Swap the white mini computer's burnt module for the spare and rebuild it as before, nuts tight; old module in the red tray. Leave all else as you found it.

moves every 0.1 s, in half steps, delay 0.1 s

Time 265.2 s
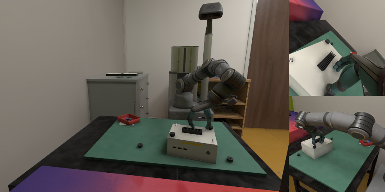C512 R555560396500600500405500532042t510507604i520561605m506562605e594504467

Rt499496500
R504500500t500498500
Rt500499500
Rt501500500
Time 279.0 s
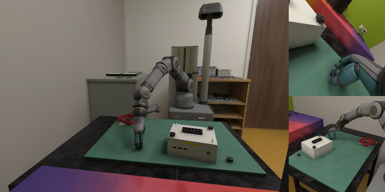C512 R495579394500600500480500402016t513524605i520552605m505553605e538499478

R500486502t501509497i499495498
R500468502500502500500t501509497i499495499m500495498
R506436504500504500500t500509498
R518408505500506500500
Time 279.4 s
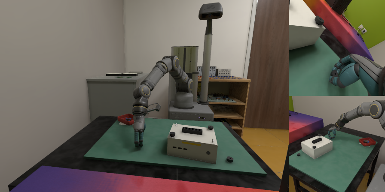C512 R496576394500600500479500402014t513525604i520551605m506553605e540497479

R539388512500510500500
R563386520500512500500
R588400529500512500500
R610420536500512500500
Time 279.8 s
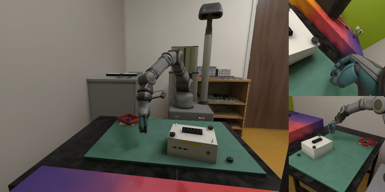C512 R503559396500600500474500403014t513525604i520551605m506553605e549487484

R625446541500512500500
R633468542500512500500
R631490542502512500500
R623508539502510500500
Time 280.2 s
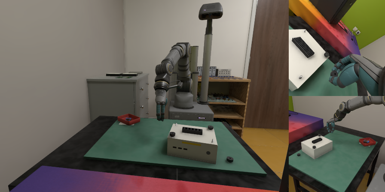C512 R523552403500600499468499405014t513525604i520551605m506553605e562477494

R592522531
R559530519
R527526510500502498500
hold
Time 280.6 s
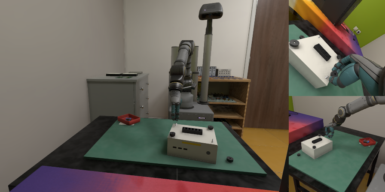C512 R535556407500600500465500406014t513525604i520551605m506553605e567475498

hold
hold
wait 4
R500502500502500500500
R500504500
